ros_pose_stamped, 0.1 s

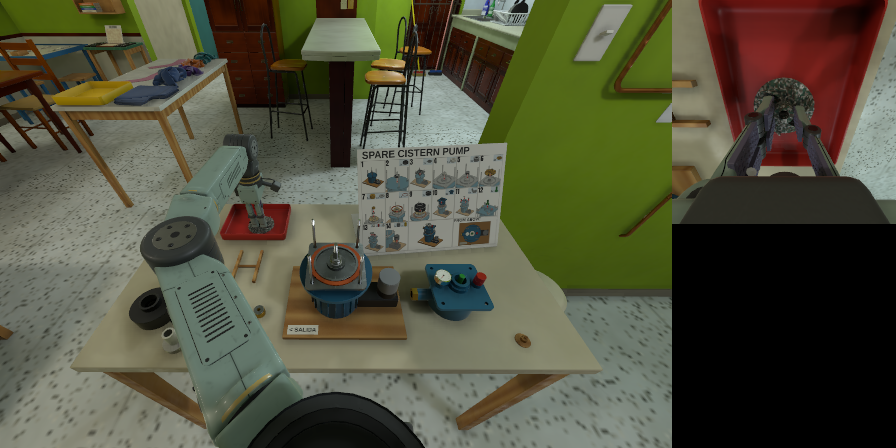R 863 245 33, 0 0 -100, 100 0 0, 24. Base. Head 0 43. Camera 239 0 592, 73 0 -68, 0 -100 0
pose: {position: {x: 0.8633, y: 0.2454, z: 0.0325}, orientation: {x: -0.707, y: -0.707, z: 0.000, w: 0.001}}
gripper: {position: 0.0242}
base: {forward: 0.0000, left: 0.0000, turn_left: 0.000}
head: {pan: 0.001, tilt: 0.751}

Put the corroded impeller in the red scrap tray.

pose: {position: {x: 0.8630, y: 0.2454, z: 0.0325}, orientation: {x: -0.707, y: -0.707, z: 0.000, w: 0.001}}
gripper: {position: 0.0136}
base: {forward: 0.0002, left: 0.0000, turn_left: 0.000}
